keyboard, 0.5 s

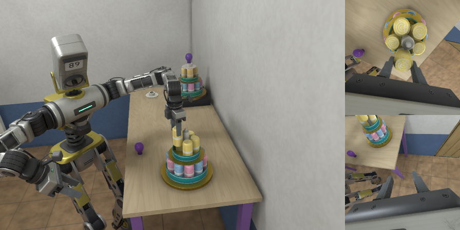R -341 613 640, 57 77 29, 45 0 -89, 51. L -13 646 1020, 0 100 0, 42 0 -91, 44. Base. Camera 1707, -2 48 87, 100 5 0

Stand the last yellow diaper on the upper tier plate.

L> f49 x3
